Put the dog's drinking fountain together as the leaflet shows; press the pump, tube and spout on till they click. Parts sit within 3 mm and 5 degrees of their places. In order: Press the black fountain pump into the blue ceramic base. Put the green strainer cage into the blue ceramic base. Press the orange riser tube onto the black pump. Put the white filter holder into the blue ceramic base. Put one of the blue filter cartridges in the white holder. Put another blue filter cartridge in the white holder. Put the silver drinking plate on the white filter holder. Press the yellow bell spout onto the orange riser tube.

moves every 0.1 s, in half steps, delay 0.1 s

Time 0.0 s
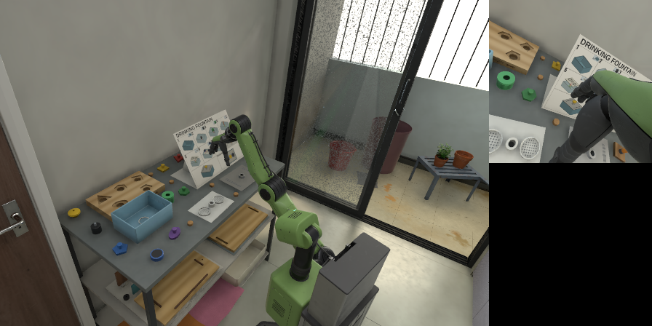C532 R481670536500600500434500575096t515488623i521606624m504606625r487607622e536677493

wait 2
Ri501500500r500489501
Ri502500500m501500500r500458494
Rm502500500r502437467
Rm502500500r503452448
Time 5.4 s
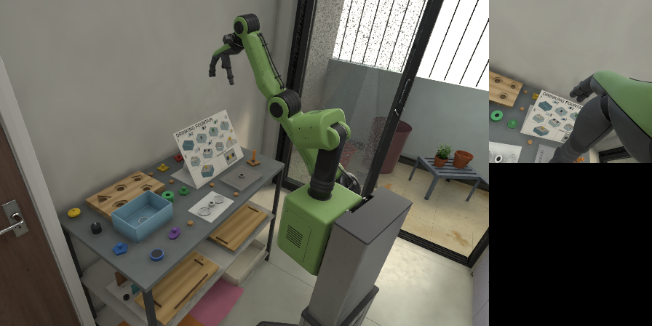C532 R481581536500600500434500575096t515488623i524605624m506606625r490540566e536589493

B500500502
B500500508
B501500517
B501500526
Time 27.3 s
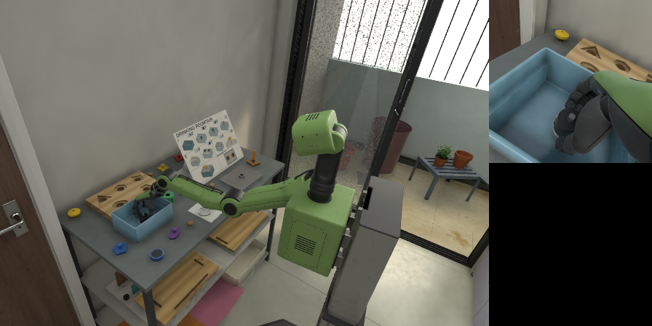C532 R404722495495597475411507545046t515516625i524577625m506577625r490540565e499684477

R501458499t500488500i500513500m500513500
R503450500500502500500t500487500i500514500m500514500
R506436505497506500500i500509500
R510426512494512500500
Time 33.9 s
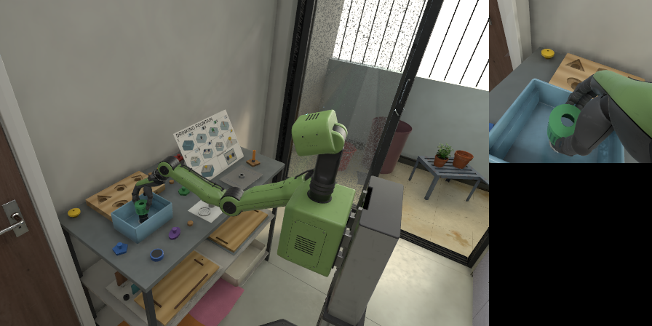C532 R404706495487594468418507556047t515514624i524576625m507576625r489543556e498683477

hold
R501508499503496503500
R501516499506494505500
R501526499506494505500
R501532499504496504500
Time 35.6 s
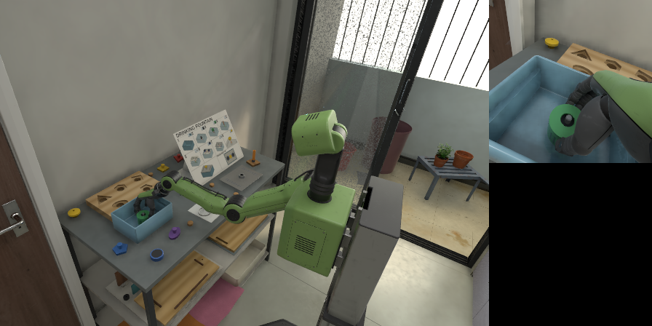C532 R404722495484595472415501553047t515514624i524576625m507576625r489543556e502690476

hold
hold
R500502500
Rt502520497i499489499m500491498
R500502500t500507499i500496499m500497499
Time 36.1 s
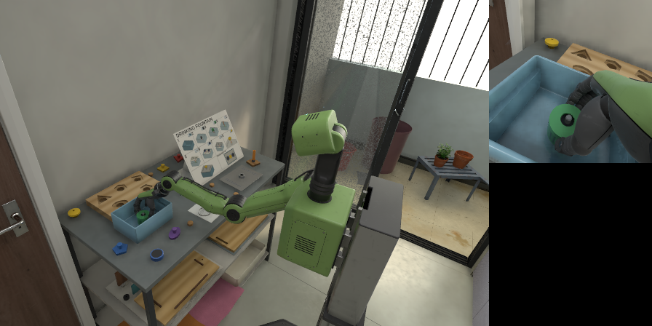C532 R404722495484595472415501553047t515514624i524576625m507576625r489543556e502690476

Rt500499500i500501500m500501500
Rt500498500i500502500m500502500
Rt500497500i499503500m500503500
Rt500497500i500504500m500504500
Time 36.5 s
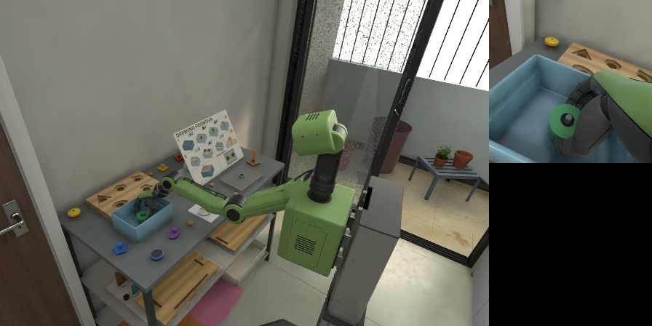C532 R404722495484595472415501553052t515511624i524579625m506578625r489543556e502690476

Rt500495500i500507500m500508500r500498504
Rt500497500r500499505
Rr501500506
Rr501499506
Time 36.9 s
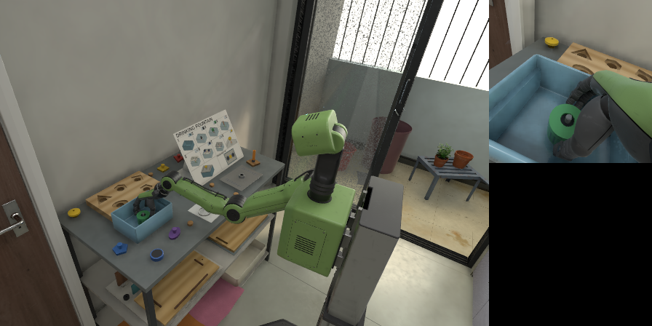C532 R404722495484595472415502553063t515507624i524586625m507585625r489542560e502690476

R500496500
R500484500t500501500r500499503
R500468500t500505500i500496500m500496500
R501456501t500513500i500488500m500488500
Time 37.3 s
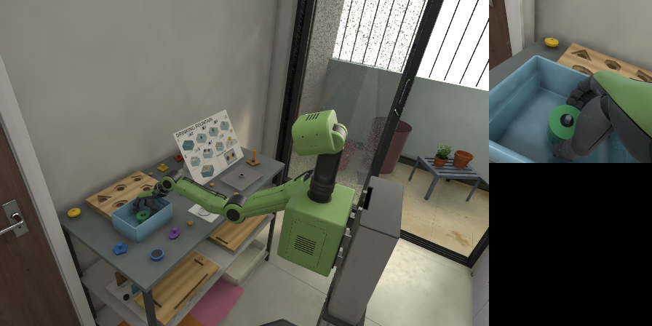C532 R404720496484595472415501553063t515507624i524586625m507586625r490540565e501690476

R506448505499502499500t500512500i500488500m500488500
R518440525497508497500t500503500i500499500m500499500
R532436545495516493500t500511498i499496499m500496498r500500498
R545446563494522492500t500503500i500497500m500497500r500500501
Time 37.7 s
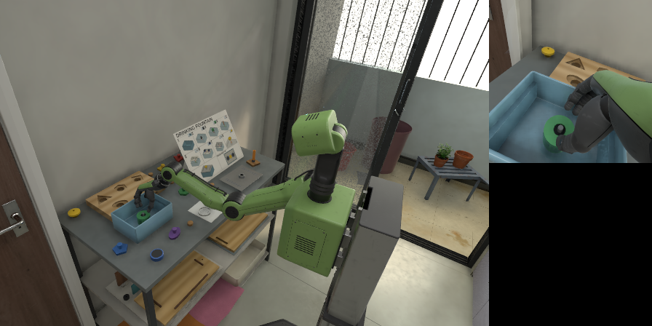C532 R407708499484595471418503557044t515518624i524577625m507577625r490540566e501687479

R554458574492526490500t499500500i500498500m500499500r500500501
R562470581494530489500t500508499i500494500m500495500r500500499
R563476582494532489500t500499500i500499500m499500500r500499500
R566482582494532489500t501507499i500496499m500496499r500500499
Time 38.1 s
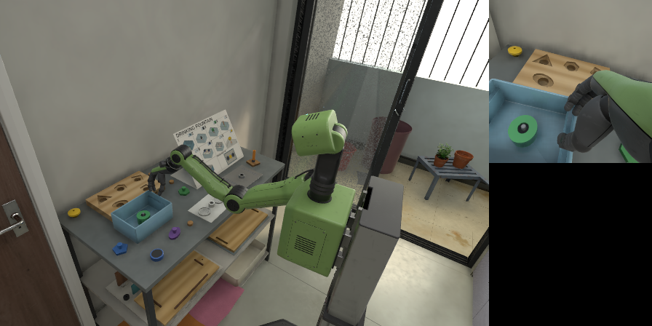C532 R419699516485594470432512572030t515526623i524570625m506571625r490540565e504686489

R566486582495532490500t500495501i500502500m500501501r500500501
R568490583497532492500
R569492582497532492500
R570494583497532492500
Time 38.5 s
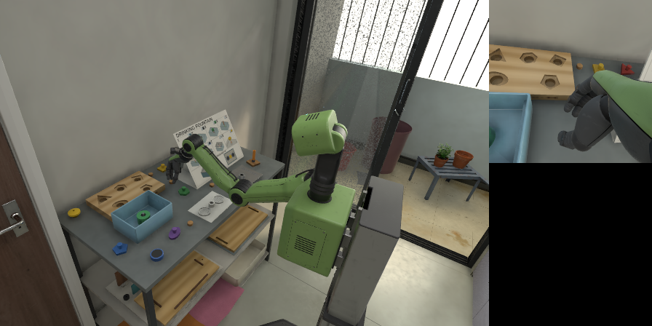C532 R433696534483594470453519586034t515522624i524572625m506572626r490540566e509686500

R572494582500530492500
R572496582501530493500
R570498580501530493500
R573498580501530493500
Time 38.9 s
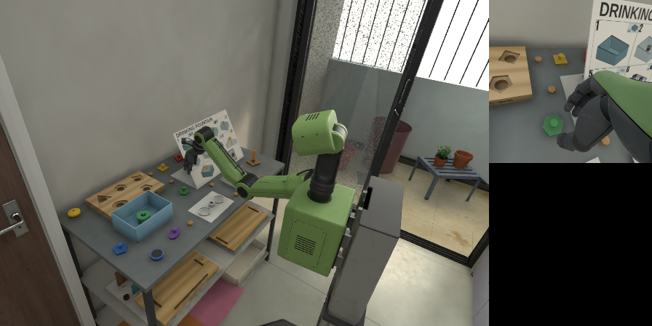C532 R448695552482595474475521594035t515521624i524572625m506572626r490540566e517685510

R573498580501528493500
R575502579503528494500
R576502577503528494500
R574502576504526496500
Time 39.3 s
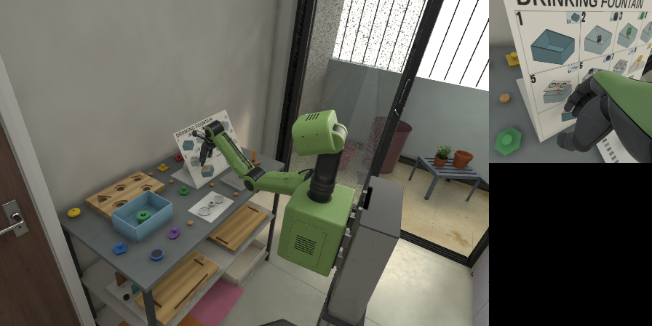C532 R463695570481596479497521598035t515521624i524572625m506572626r490540566e525683519

R574502576505524494500
R576504574505522494500
R579504574507524495500
R578506571507522495500
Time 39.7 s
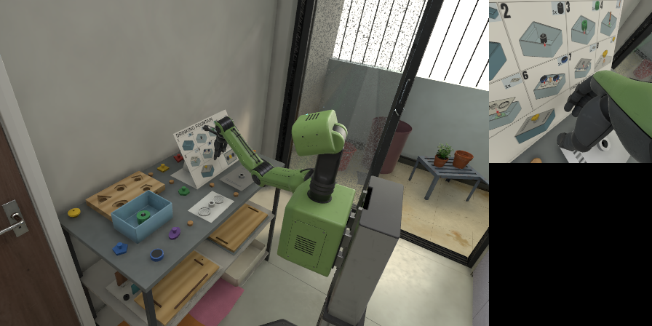C532 R479696587481597486516518597035t515521624i524572625m506572626r490540566e534680527

R578508571507522495500
R580506570508522497500
R581506568508520497500
R581508566508520497500
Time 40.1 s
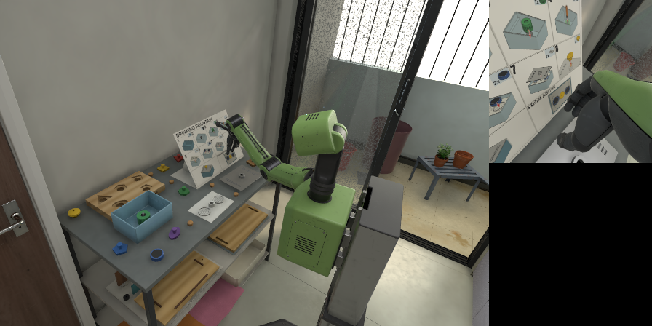C532 R496697603482598494532512594035t515521624i524572625m506572626r490540566e543677533

R584508563508520497500
R584508560510518498500
R583508557510518498500
R573506548510516498500
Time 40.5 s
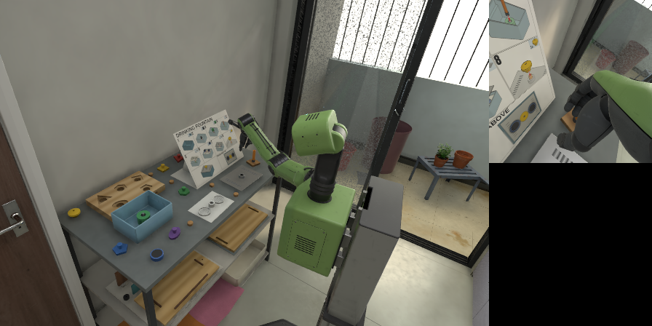C532 R513699618483598502545506589035t515521624i524572625m506572626r490540566e552674537

R561504537508514500500
R545502525507510498500
R529502516506506500500
R513502506
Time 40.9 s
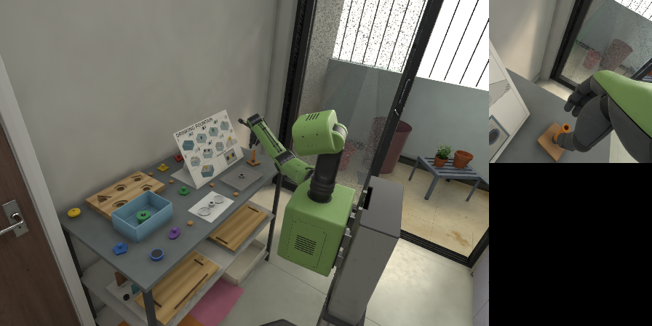C532 R525700626484598509553501585035t515521624i524572625m506572626r490540566e556673538

R504500501
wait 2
R499498499500500500500
R500502497
R501516496500502500500
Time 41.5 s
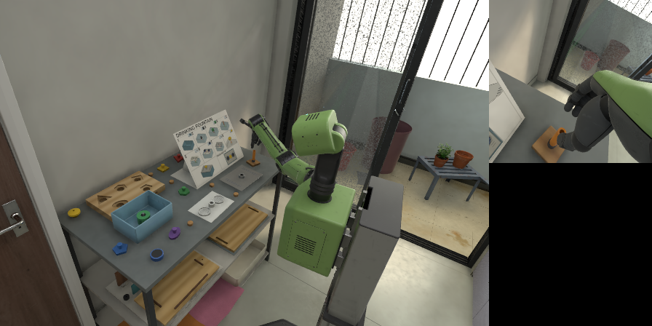C532 R526700627484598510554500584035t515521624i524572625m506572626r490540566e557674538

R501532493500504500500
R501542496500504500500
R501542499t500505500i500497500m500495500
R501538499500502500500t500506500i500496500m500494500
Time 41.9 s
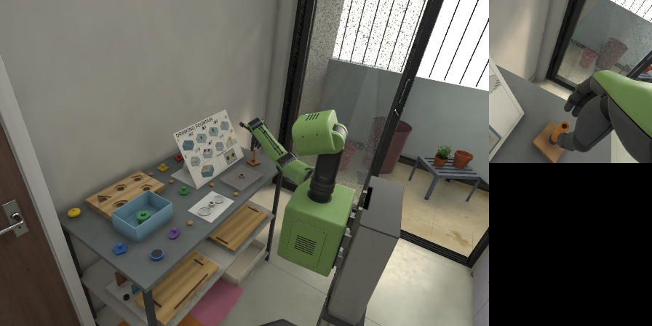C532 R527706626484598510556500583035t515521624i524572625m506572626r490540566e558676538

R499530499i500496500
R499516499t500501500i500498500m500499499
Rt500504499i500498500m500497499r500500499
Rt500502500i500498500m500499500r500500501
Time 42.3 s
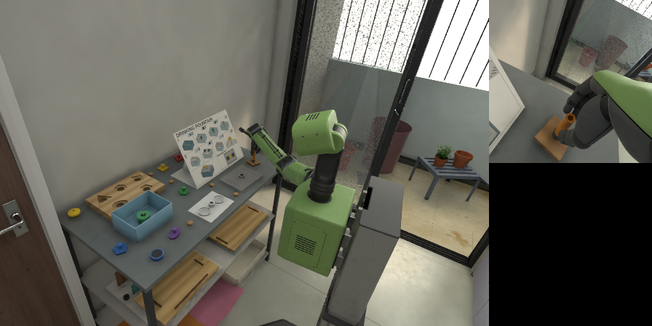C532 R527713626485598510557500582025t515527624i524568625m506566625r490540566e558679537

Rt500503500i500499500m500498500r500500499
Ri500498500m500498500r500500501
Rt500504500i500496500m500495500
Ri500496500
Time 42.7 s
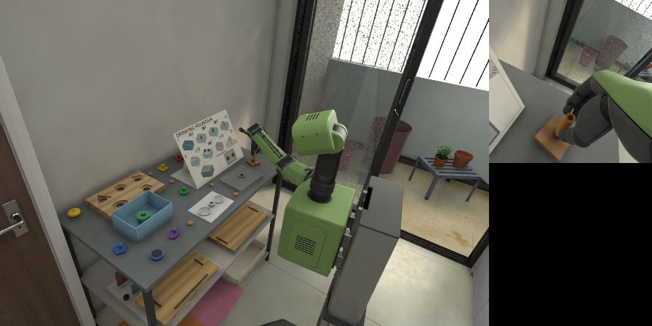C532 R527713626485598510557500582017t515531624i524564625m506563625r490540566e558679537

Rt500504500i500496500m500495500
Rt500504500i500496500m500495500
Ri500495500m500495500
Rt499499500i500495500m500499500
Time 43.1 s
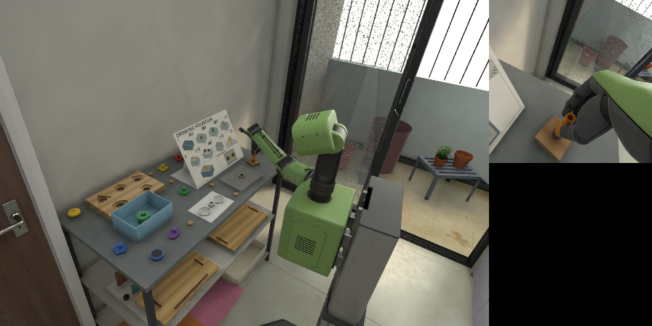C532 R527713626485598510557500582009t515534625i524560626m506557626r490540567e558679537

Rt500503499i500499499m500499499r500500499
Rt500509497i499499499m500497498r500500498
Rt501512497i499498499m500496498r500500497
Rt501508498r500500497
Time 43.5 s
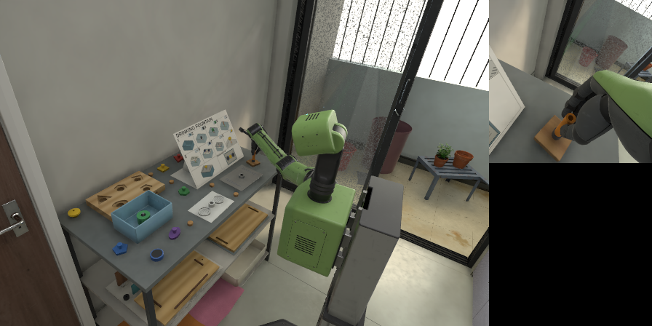C532 R527713626485598510557500582008t515535624i524560625m506557625r490540565e558679537

Rr500500497
Rr500500497
Rt500507498i499496498r500500497
Rr500500497
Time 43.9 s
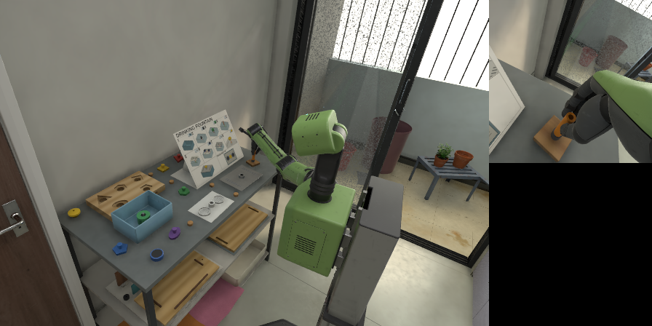C532 R527713626485598510557500582008t516536624i524559625m507557625r490540561e558679537

Rt500508498r500501497
Rm499495498r500501497
Rt500508497
R500492500t500511496i499494498m500494497r500501499
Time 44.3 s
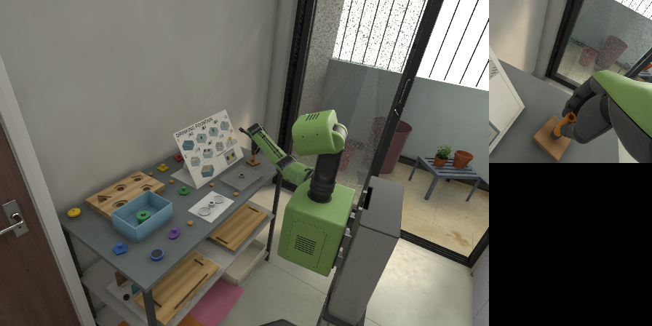C532 R527713626485598510557500582007t516536624i523559625m506557625r490541557e558679537

R500476500t501512496m500494497r500501499
R499462499500498500500r500501499
R493456496500496500500r500501499
R477456487500490497500t500512496i499493498m500493497
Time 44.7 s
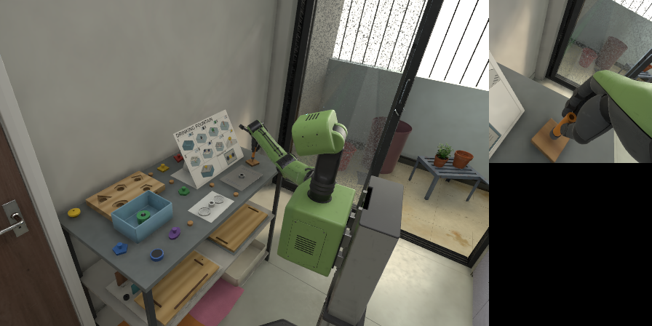C532 R526706625484598510556500583007t516536624i523559625m506557625r490543556e558676537

R452462475498480496500
R429470462498472496500
R416476450498468496500
R412480445497466494500
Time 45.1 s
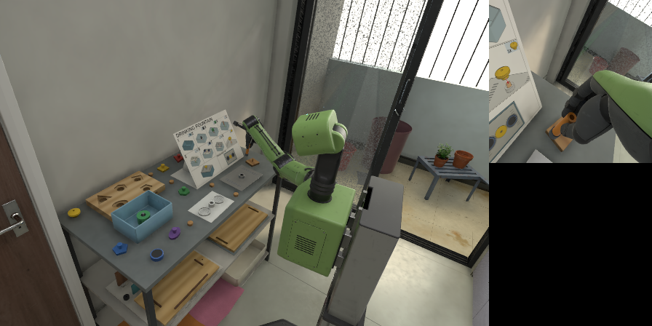C532 R512699617486599507539499592007t516536624i524559625m507557625r490543556e553678536

R412482442496466496500t501513495
R411482441497468497500t501514495m499492496
R414484438499468499500
R415484436499468499500
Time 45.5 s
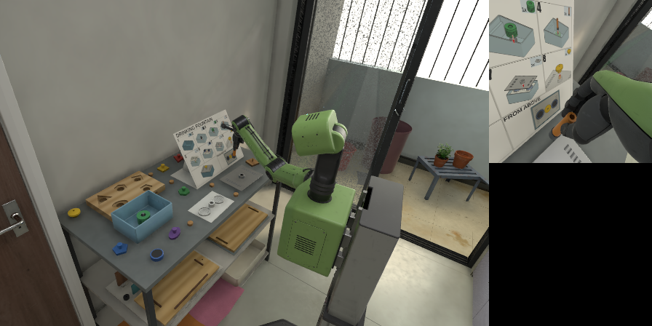C532 R494695603488599502514500599006t516536624i524559625m506557625r490543556e544681531

R416486435499468499500
R418486433499468499500
R419486429497468500500
R420484427497468500500
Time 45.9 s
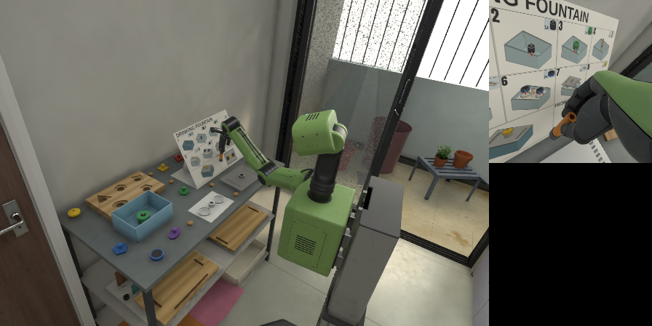C532 R477692588488599498490501599006t516536624i524559625m506557625r490543556e534683526

R421484426497468500500
R421484426499470501500
R423486424497470503500
R424486423497470503500
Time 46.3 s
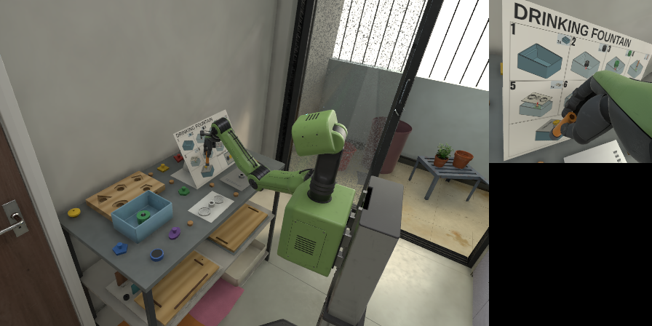C532 R463689574489599494470502595006t516536624i524559625m506557625r490543556e527684520

R425486421499470504500
R425486421499472504500
R425488421497472503500
R427490420497472503500
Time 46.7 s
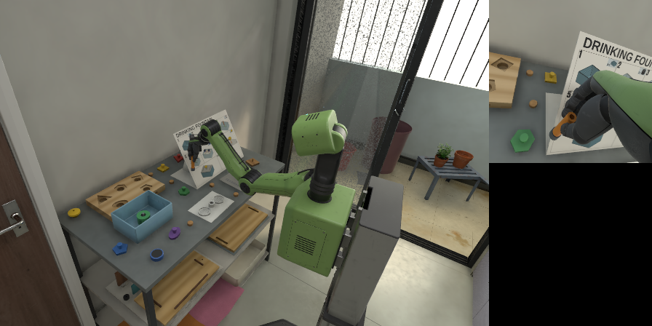C532 R445686554488599490447503585006t516536624i524559625m506557625r490543556e514683509

R428492418499472504500
R430492417499472504500
R431496415500472503500
R431502415500472503500
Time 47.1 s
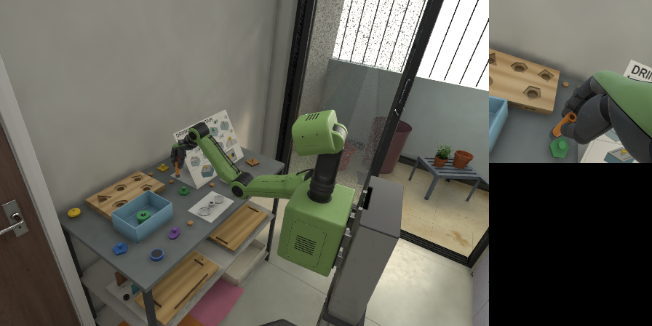C532 R430685536489598487430502571006t516536624i524559625m506557625r490543556e506681499

R432506414500472503500
R434512413500472503500
R436518412500472503500
R441524414503472503500t500513496
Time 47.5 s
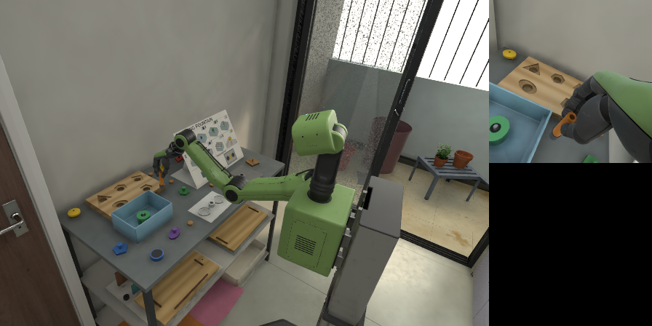C532 R416687517490598485416500555006t516536624i524559625m506557625r490543556e500678489

R446530413503470503500
R454536420506472503500
R464536432506476503500
R474530449506482503500
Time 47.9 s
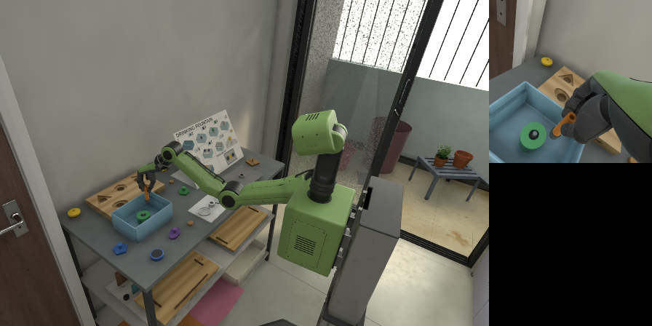C532 R406695500492599487407498536006t515536624i524559625m506557625r490543556e497678479

R483522465503486503500
R492514479501492501500
hold
hold
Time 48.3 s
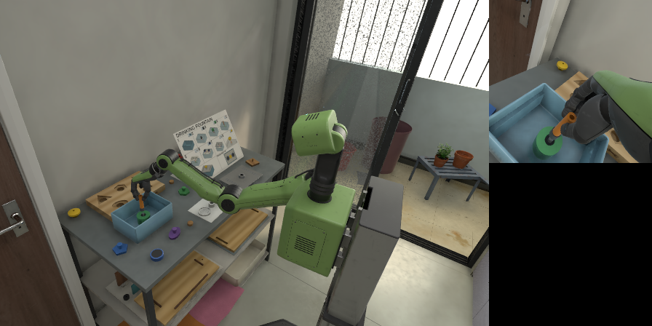C532 R404698495492599488405496530006t515536624i524559625m506557625r490543556e496679476

R500500500
R500500500
hold
hold
R501498499
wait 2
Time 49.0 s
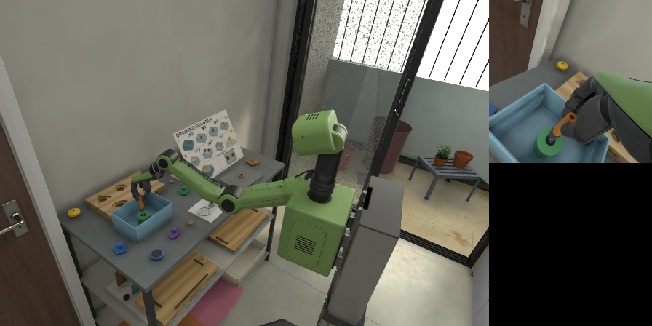C532 R404698495492599488405496530006t515536624i524559625m506557625r490543556e496679476

hold
R499504499504496501500
R499508499507492501500
R501514499507490501500
R501518499506492500500
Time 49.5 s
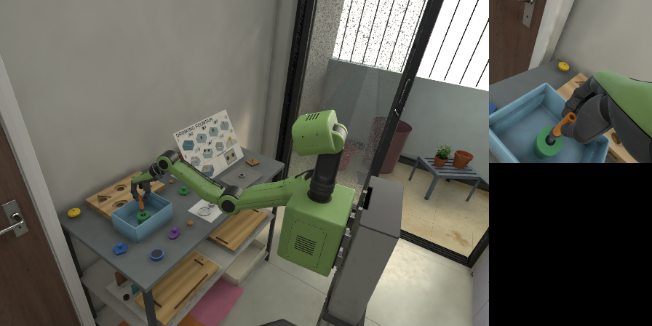C532 R404699495492599491404494526006t515536624i524559625m506557625r490543556e497681476

R501518499503496500500
R500514500
R500512500
R500510500
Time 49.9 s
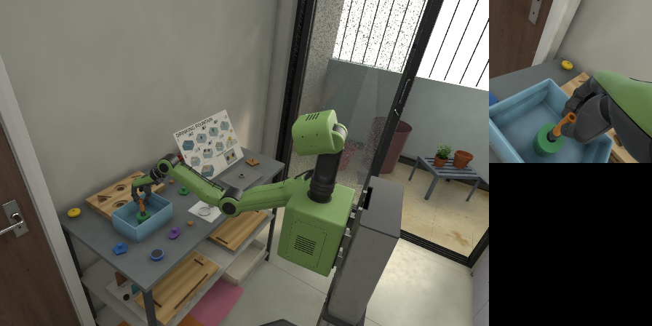C532 R404702495492599492403494523006t515536624i524559625m506557625r490543556e497682475

hold
hold
hold
R500506500t501515494i498492497m499491495
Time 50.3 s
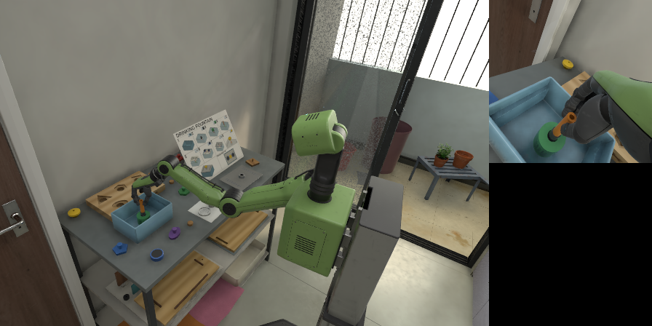C532 R404704495492599492403494523006t515536624i524559625m506557625r490543556e498683475

R501512501
R501516501
R500514500i499491497
R500516500
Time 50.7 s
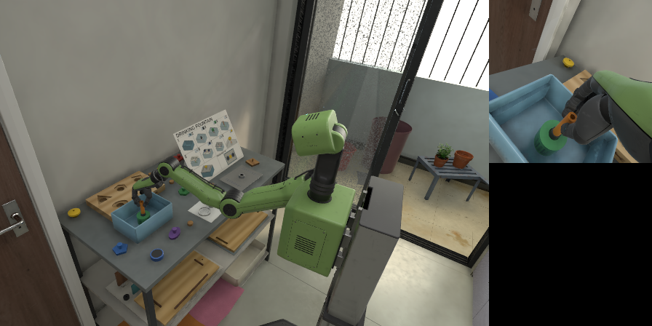C532 R404706495491599493403493523006t516537623i523559625m505556624r490543556e498684475

R500520500500500500500
R500526500
R500530500
R500528500
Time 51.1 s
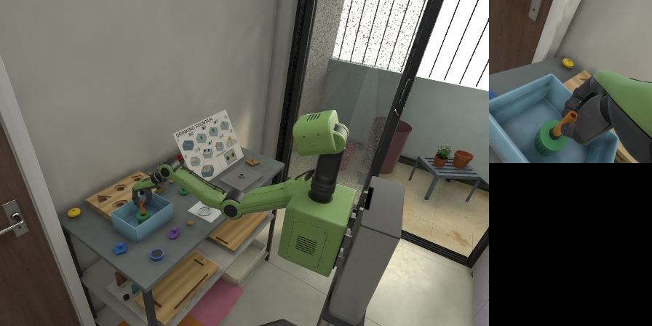C532 R404707495490599493403492523005t516537623i524559625m505555624r490543556e499685475

Rt500514495m501493497
hold
hold
R499516499
R499512499t499515495m500494498
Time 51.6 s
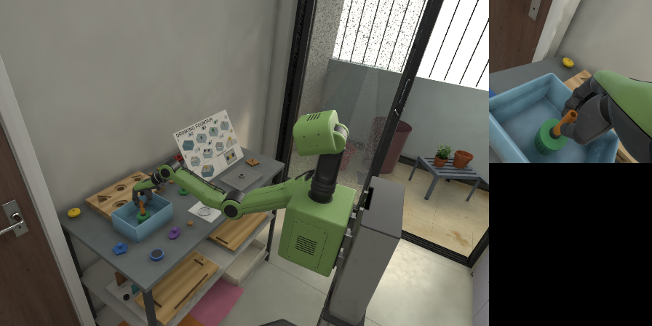C532 R404707495490599493403492523005t517537623i524559625m506555624r490543556e499685475

R499506499
R500502497t499512497i498493498m500495499
R500500497t500504499i499498499m500498499
Rt500499500i500501500m500501499
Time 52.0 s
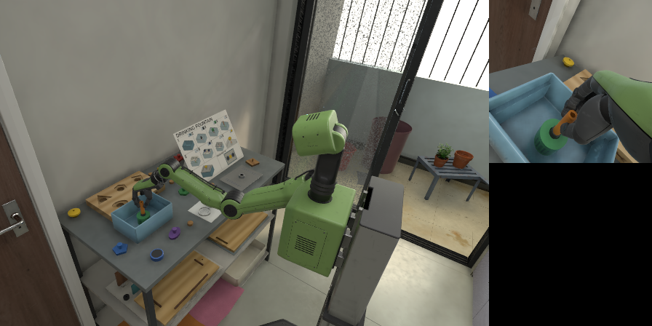C532 R404707495491599493403493523006t516536624i524559625m506556625r490543556e498685475

Rt500498499i500502500m500502499
Rt500497500i500503500m500503500
Rt500496500i500504500m500504500
Rt499495501i500505500m500508501r500498504
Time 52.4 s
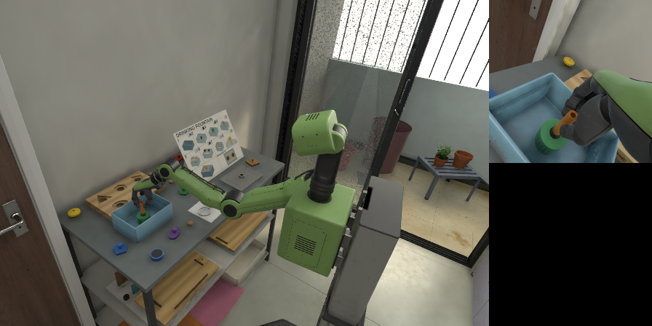C532 R404707495491599493403493523012t516533624i524562625m506558624r490543556e498685475

R500500500t499495500m500508501r500499505
Rt499497500i499502500m500505501r500500506
Rt499498500r500499506
R500498500
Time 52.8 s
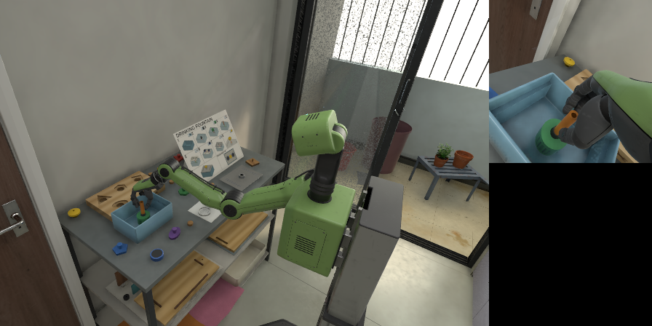C532 R404707495491599493403493523023t515528624i524566625m506566625r490542562e498685475

R500484500r500499503
R500470500t500495500i500504500m500505500
R501460501500502503500t500487500i500513500m500513500
R506460505499504504500
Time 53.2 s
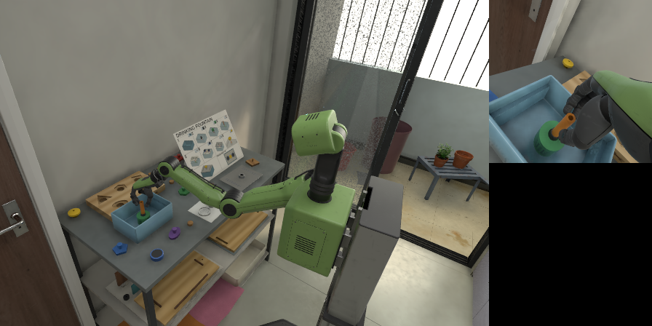C532 R404703495491599493403493523029t515525624i524569625m506570625r490540566e498683475

R518470519499508510500t500492500
R531484531499514516500
R549496539499516518500
R563502541502518518500
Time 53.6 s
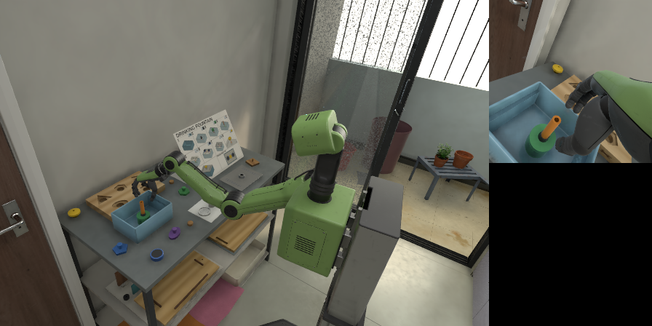C532 R408697499483598493405486530049t515515624i524579625m506579625r490541566e500687476

R577508543504518517500
R587512541506516514500
R591516540507514507500
R594518537507514501500
